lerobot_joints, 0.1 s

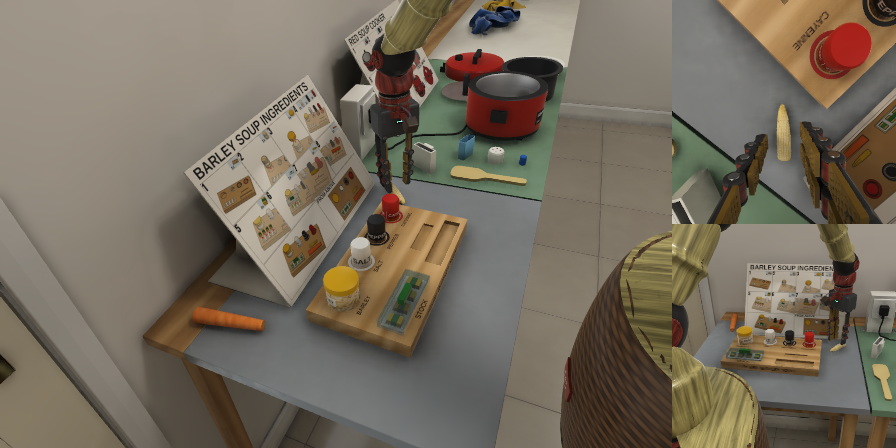R joints 37 40 22 78 0 41 14, 555 -401 55, -1 1 -100, 78 63 -1, 38. Torso joints 255. Camera 343 437 618, 32 -72 -62, -94 -34 -9
{"j1.pos": 37.5, "j2.pos": 40.3, "j3.pos": 21.6, "j4.pos": 78.0, "j5.pos": -0.1, "j6.pos": 40.6, "j7.pos": 13.6, "grip.pos": 29, "t1.pos": 254.7}

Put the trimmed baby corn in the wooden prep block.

{"j1.pos": 37.8, "j2.pos": 42.3, "j3.pos": 22.2, "j4.pos": 76.9, "j5.pos": 0.6, "j6.pos": 39.0, "j7.pos": 12.7, "grip.pos": 23, "t1.pos": 254.7}
